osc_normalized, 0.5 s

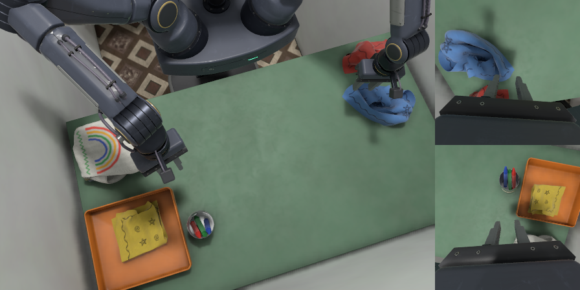R 486 -268 210, 26 8 -96, 27 -96 0, 30. L 383 337 103, -1 0 -100, -29 -96 1, 36. Base. Camera 653 -196 984, -24 7 -97, 29 96 0

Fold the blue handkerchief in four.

[-0.144, 0.475, 0.167, 0.131, -0.332, 0.258, 0.45, -0.023, 0.017, -0.233, 0.000, 0.010, -0.061, 0.35, 0.000, 0.000, 0.000]
